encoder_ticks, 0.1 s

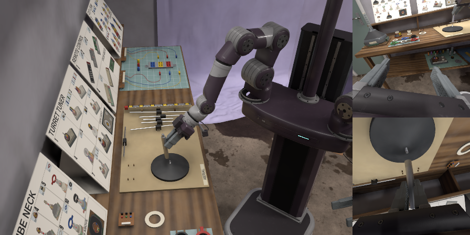R joints 24 -19 91 86 18 -23 -3, 413 -377 138, 58 -40 -71, 63 77 8, 17. L joints 68 62 18 111 -112 -73 148, 314 294 113, 67 -71 -22, -73 -59 -35, 94. Torso joints 706. Base. Camera 1255 293 1075, -64 -48 -60, -60 80 1
2324,1834,3083,3023,2254,1788,2018,17,2827,2757,2256,3313,773,1220,3727,94,706,0,0,2048

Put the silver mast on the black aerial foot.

2338,1858,3082,3082,2101,1662,2049,0,2827,2756,2276,3293,773,1220,3728,94,711,0,0,2048
